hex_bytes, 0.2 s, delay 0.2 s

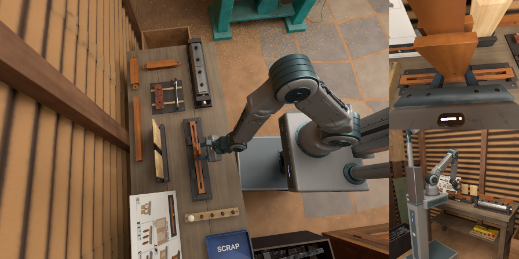R 11 934 167, -70 71 -9, -13 0 99, 45. Base. Camera 1072, 0 96 29, 100 0 0

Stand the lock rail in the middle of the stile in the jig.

8017FA801800800800AF2800800800
